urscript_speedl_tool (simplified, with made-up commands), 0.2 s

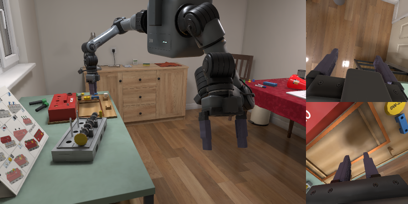R -392 408 1479, 0 100 -1, 14 1 99, 33. L 186 284 533, 5 90 -44, -95 -9 -29, 94. Base. Camera 511, 0 31 95, 100 -1 0

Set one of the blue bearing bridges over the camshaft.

right: speedl(in_tool([0.077, 0.230, 0.019, -0.03, -0.01, -0.68]), a=5)
right: rq_move(164)
left: speedl(in_tool([0.000, 0.000, 0.000, 0.00, 0.00, 0.00]), a=5)
left: rq_move(0)
set_base([0.000, 0.000, 0.00])
